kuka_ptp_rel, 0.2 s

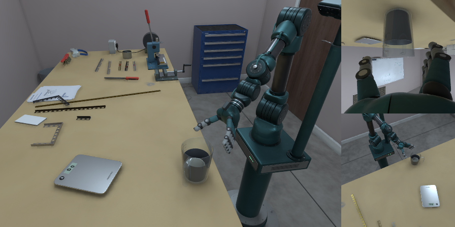R joints -33 -1 139 0 -16 -90, 450 281 153, 71 46 -52, -54 84 0, 126, tips 0 -76 144, 35 74 147, 12 74 146, -12 74 147, -35 74 147. Camera 703 933 681, -12 -84 -53, -99 14 -1

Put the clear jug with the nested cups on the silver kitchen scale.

PTP_REL {A1 0.20, A2 0.53, A3 1.41, A4 -0.51, A5 -3.42, A6 -0.61}
